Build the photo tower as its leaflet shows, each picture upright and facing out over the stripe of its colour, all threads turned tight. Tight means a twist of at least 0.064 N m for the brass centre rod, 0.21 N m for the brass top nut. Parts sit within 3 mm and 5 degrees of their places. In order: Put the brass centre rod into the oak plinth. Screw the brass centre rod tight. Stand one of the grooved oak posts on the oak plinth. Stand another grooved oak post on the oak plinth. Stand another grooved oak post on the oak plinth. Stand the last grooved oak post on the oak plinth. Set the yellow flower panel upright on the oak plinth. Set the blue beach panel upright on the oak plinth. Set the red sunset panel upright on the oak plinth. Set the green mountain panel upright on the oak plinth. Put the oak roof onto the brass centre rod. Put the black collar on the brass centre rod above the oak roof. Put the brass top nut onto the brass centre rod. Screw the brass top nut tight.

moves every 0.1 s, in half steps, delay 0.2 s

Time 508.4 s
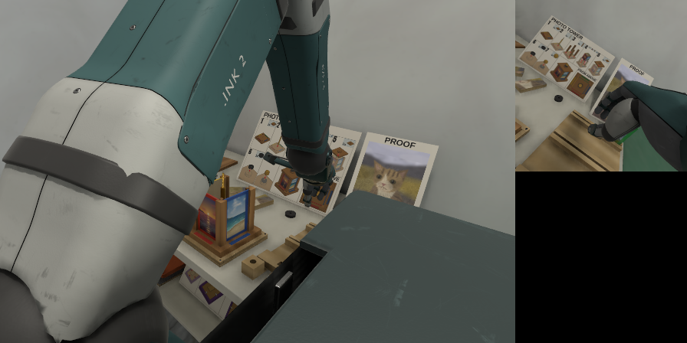C523 R544588420500596528561477576023t515528625i521565625m504565625e503478331

R613506479480494483500
R611506479480494483500
R611508479480492483500
R611506479481492485500
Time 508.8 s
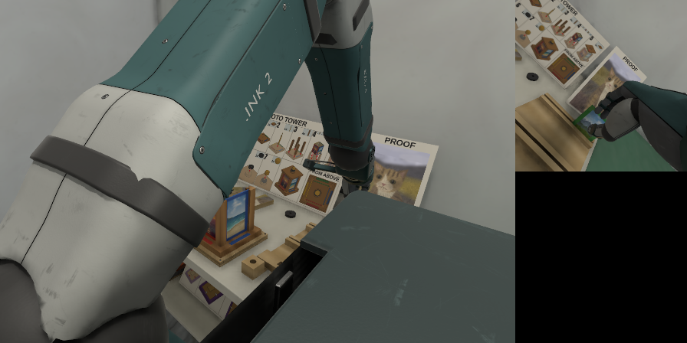C523 R571590416513598512555483582023t515528625i521565625m504565625e512484331

R605506481481492487500
R593506483482492489500
R571504486487494492500
R548502491492496494500
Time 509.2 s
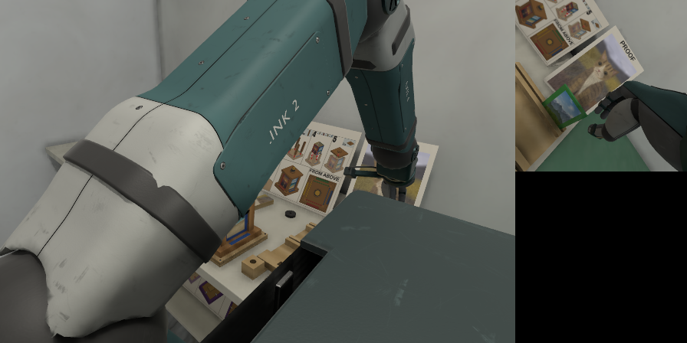C523 R590591413521598500549489586023t515528625i521565625m504565625e521492332

R525500494
R508500498499498498500
hold
hold
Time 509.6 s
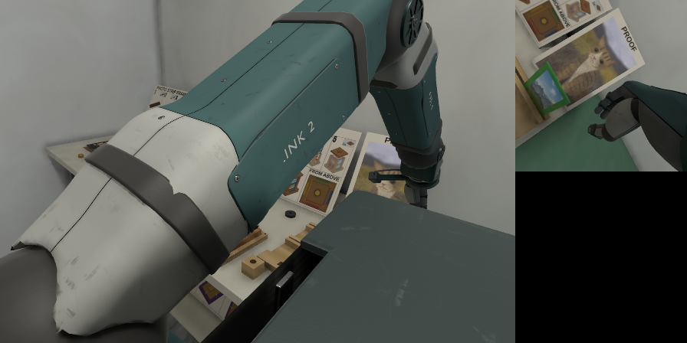C523 R599592411525597496547492588023t515528625i521565625m504565625e524495332

B501500500
R500500500500500500500 B506500497
R500500500 B517500491
B530500483
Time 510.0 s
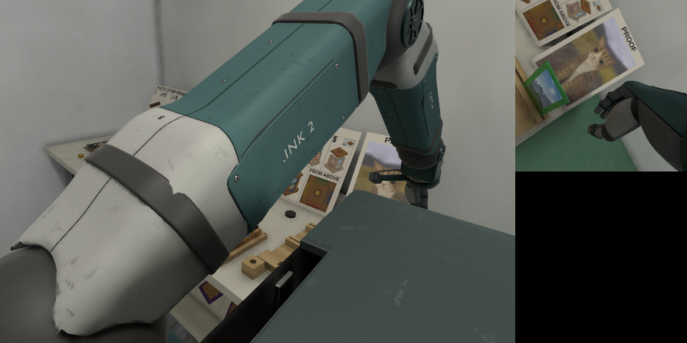C523 R599592411525597496546492588023t515528625i521565625m504565625e523495333

B542499477
R498500501 B551499472
B558498469
B564498466
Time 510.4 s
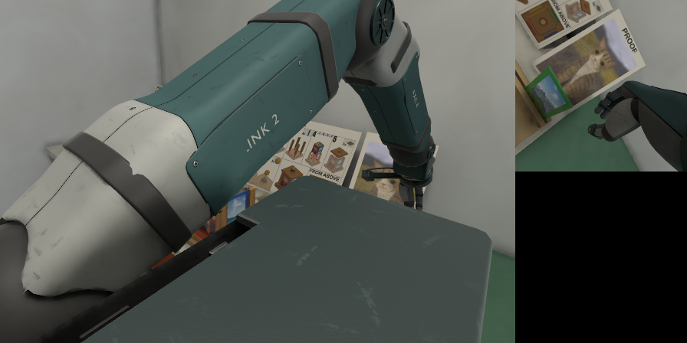C523 R595592413525597494551492586023t515528625i521565625m504565625e514495340

B567498465
B566498466
B563498466
B558498469
